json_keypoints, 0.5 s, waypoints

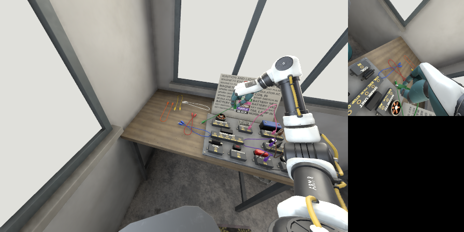R 481 -446 247, 17 -5 -98, 40 92 2, 0, tips 15 36 124, 16 58 125, 7 45 63, -11 43 56, -22 42 51. Base. Camera 99 -12 594, 72 -20 -67, -25 -97 2
{"arm": {"points": [460.3, -440.3, 365.4, 476.6, -455.5, 247.1, 484.6, -437.1, 247.5], "thumb": [14.9, 36.4, 123.8], "index": [15.8, 57.6, 125.4], "middle": [6.9, 45.0, 63.0], "ring": [-10.5, 42.6, 55.8], "little": [-22.0, 42.1, 51.0]}, "base": [0.0, 0.0, 0.000]}

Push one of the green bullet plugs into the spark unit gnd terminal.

{"arm": {"points": [463.5, -437.9, 363.8, 479.7, -453.2, 245.4, 487.7, -434.7, 245.8], "thumb": [16.9, 53.4, 117.8], "index": [18.8, 39.6, 118.4], "middle": [6.8, 45.0, 63.0], "ring": [-10.7, 42.9, 55.5], "little": [-21.6, 42.1, 51.0]}, "base": [-11.4, 21.4, -0.203]}
